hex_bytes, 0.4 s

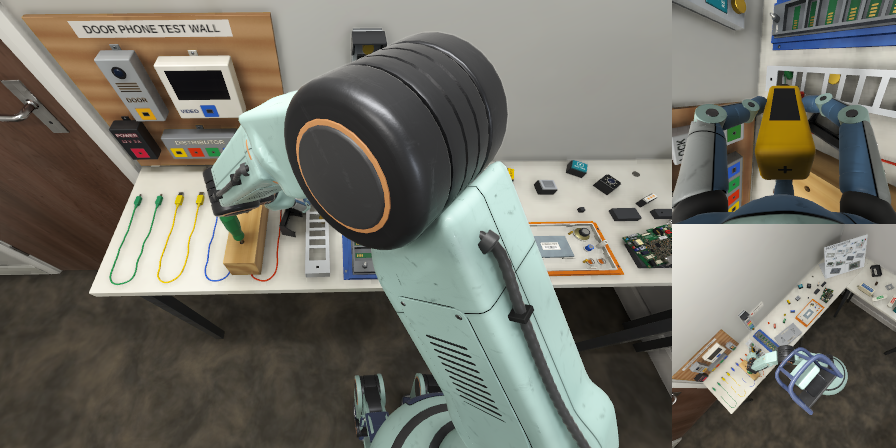R -90 559 443, 29 74 60, -35 67 -65, 41, tips 0 -29 145, 26 15 146, -23 13 145. Base. Camera 682, 0 85 52, 100 0 0

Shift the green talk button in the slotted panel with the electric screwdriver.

7CD7307F169D80E88BD188008008008008008007F0803805800800800
